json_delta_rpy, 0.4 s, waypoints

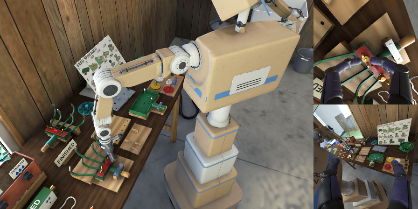R 339 -123 1351, 7 91 -40, 86 -26 -44, 126, tips 0 -74 146, 0 74 147. L 42 633 886, -1 0 -100, -98 -18 1, 18, tips 0 18 130, 0 -17 130. Base. Camera -689 665 1955, 66 -27 -71, -39 -92 -1

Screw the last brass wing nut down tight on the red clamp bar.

{"right": {"position": {"x": -0.2, "y": -0.3, "z": 0.0}, "rotation": {"roll": 0.1, "pitch": 0.0, "yaw": 0.0}, "index": {"index_x": 0.0, "index_y": -0.1, "index_z": 0.0}}, "left": {"position": {"x": -0.1, "y": -0.4, "z": -2.3}, "rotation": {"roll": -0.2, "pitch": 0.0, "yaw": -53.9}, "thumb": {"thumb_x": 0.0, "thumb_y": 0.7, "thumb_z": -0.1}, "index": {"index_x": 0.0, "index_y": 0.0, "index_z": -0.1}}}
